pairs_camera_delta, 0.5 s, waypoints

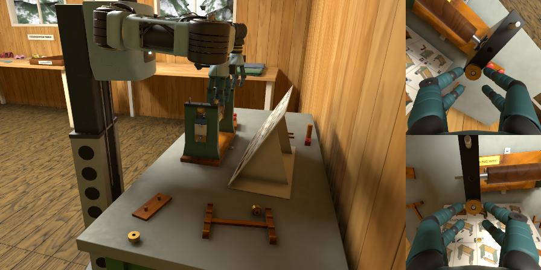R 57 -122 983, -1 94 35, 35 -33 88, 34, tips 18 -25 131, 19 25 131, -19 24 131, -19 -24 131. L 140 -229 1265, -1 94 35, -38 -33 87, 33, tips 18 25 131, 19 -24 131, -19 -24 131, -19 24 131. Base. Camera 481, 1 -93 -36

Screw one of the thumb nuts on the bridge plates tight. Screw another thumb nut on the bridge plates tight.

R: position x=+1 y=-1 z=+1 rotation rx=+0.4 ry=-4.1 rz=-1.7 grip=-1 thumb thumb_x=+0 thumb_y=+0 thumb_z=+0 index index_x=+0 index_y=+0 index_z=+0 middle middle_x=+0 middle_y=+0 middle_z=+0 ring ring_x=+0 ring_y=+0 ring_z=+0 | L: position x=-1 y=+0 z=+2 rotation rx=+0.2 ry=-4.3 rz=-1.1 grip=-1 thumb thumb_x=+0 thumb_y=+0 thumb_z=+0 index index_x=+0 index_y=+0 index_z=+0 middle middle_x=+0 middle_y=+1 middle_z=-1 ring ring_x=+0 ring_y=+0 ring_z=+0 | base forward=+0 left=+0 turn_left=+0.0
